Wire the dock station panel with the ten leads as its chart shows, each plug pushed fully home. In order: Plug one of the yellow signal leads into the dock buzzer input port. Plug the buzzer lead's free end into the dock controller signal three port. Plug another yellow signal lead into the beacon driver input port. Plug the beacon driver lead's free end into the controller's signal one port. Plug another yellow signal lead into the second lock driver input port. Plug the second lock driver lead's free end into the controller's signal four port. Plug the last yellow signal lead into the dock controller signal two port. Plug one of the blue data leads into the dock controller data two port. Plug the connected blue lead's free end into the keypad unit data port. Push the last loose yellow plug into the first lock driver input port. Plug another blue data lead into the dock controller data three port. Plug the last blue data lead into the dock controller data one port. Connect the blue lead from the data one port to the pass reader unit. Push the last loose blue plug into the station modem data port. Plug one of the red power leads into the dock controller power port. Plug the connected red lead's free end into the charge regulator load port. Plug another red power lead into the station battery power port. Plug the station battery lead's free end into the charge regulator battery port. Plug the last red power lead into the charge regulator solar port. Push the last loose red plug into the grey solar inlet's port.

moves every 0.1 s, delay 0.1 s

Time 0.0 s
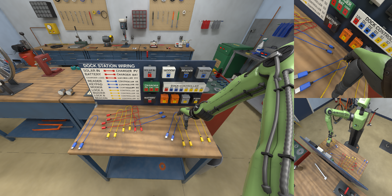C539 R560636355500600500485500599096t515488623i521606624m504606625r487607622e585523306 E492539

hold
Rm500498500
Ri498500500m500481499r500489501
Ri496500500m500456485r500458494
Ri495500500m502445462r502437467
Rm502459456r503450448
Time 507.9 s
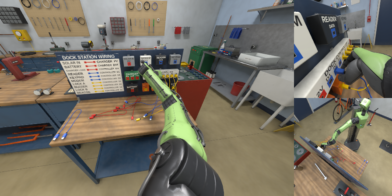C535 R517586443491573568598494519011t515530623i515567626m506545564r490542557e534582348 E440536

R496476477501502497500t500498501i500499500m500499506r500498506
R490476471503501496500m500500505r500500504
R478489474507497498500m500500505r500500503
R468505479510493499500t500498500i500501500
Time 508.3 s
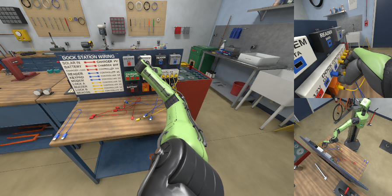C535 R514576433495570571598489517013t515527624i515567626m506543571r490540564e537580348 E440536

R465515479512490498500m500500502
R469517475512489498500
R478513475509491498500
R487508480506494499500
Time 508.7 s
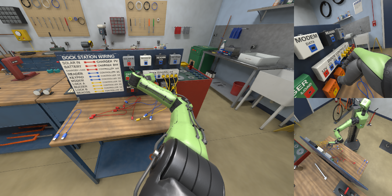C535 R500582423486557581594483528016t515525624i515569626m507543574r490540566e543584345 E440536

R493504489
R497501497500499500500
hold
hold
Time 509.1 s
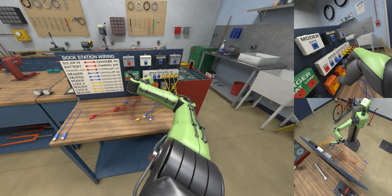C535 R498583419484554583593481531016t515525624i515569626m507543574r490540566e547583344 E440536

R500500500 B500500501
B504500511
B510500528
B514501542
B514501543
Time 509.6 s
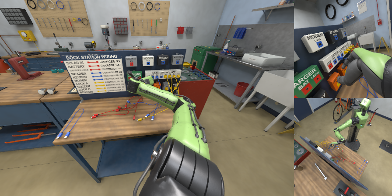C535 R497583420483554583593481531016t515525624i515569626m507543574r490540566e545583345 E440536

R498500499 B510500530
R502498498 B504500512
R505498499
hold
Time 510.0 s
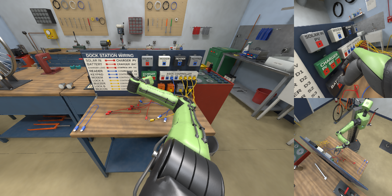C535 R498583419484554582593481531016t515525624i515569626m507543574r490540566e548583344 E440536

hold
hold
R499500499
hold
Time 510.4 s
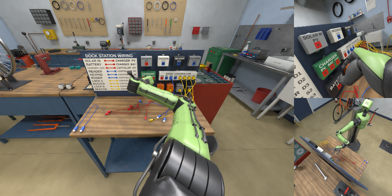C535 R498583420484554582593481531016t515525624i515569626m507543574r490540566e547583344 E440536

hold
hold
R497511500499499500500
R495524499498498501500
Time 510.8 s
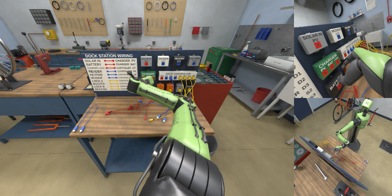C535 R497583419484554582593481531016t515525624i515569626m507543574r490540566e547583344 E440536

R494537498497497502500
R493547496496496502500
R494551493495495502500
R495552491495495502500
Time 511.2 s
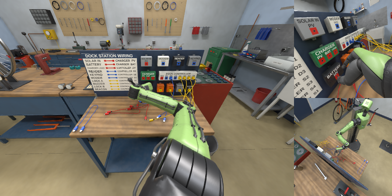C535 R495598418479557579592484536016t515525624i515569626m507543574r490540566e548589342 E440536

R495551495494494502500
R494550499494493503500
R495540502495494503500
R497528503496496502500
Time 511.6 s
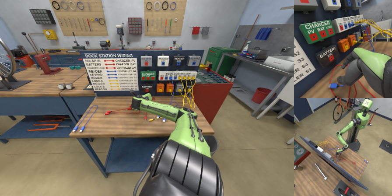C535 R493621416469563572589491546016t515525624i515569626m507543574r490540566e550596337 E440536

R498514501
hold
hold
R499500500
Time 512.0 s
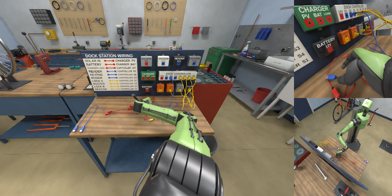C535 R492629417466564568587494549016t515525624i515569626m507543574r490540566e550599335 E440536

R498500502
R495502509499498501500
R491504517498496501500
R489507521497495501500
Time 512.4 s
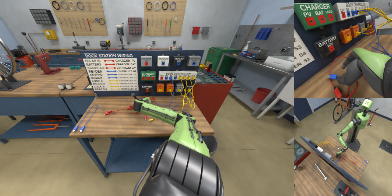C535 R490629419464565567586496551016t515525624i515569626m507543574r490540566e549600335 E440536

R488510521497495501500
R491512516498496501500
R495511510498497501500
R498509505
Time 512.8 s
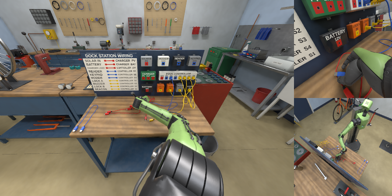C535 R486634427459567561583499556016t515525624i515569626m507543574r490540566e541605335 E440536

R500507501
R501504500500500500500
R501502500500500500500
hold
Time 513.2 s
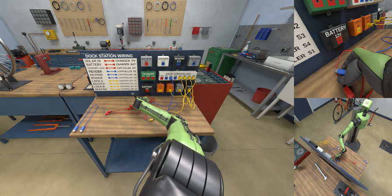C535 R485636428458567560582500557016t516525624i515569626m507543574r490540566e540606335 E440536

Rt499499500
hold
Rt499502500i500497499
R502502500498504501500t500507499i501492498
R503502499497507502500t499502500i500496500
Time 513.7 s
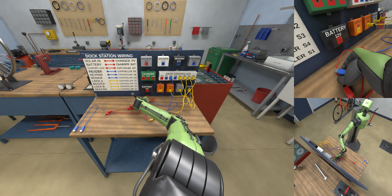C535 R485636428457567560582500557015t516526624i515568626m507543574r490540566e540606335 E440536

R503502500498506501500t499504500i500497500
Rt498503500i500498501
R502502500t498504500i500497501
Rt498505500i500497501
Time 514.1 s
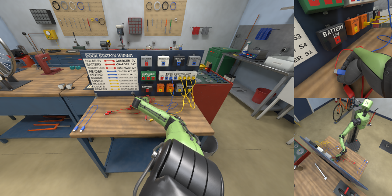C535 R486637428460568561586503552010t517528625i516562625m507543574r490540566e537607335 E440536

Rt498505500i500495500
Rt499512497i501489496m500500499r500501499
Rt501523492i504477491m500500497r500500497
Rt502532487i506470486
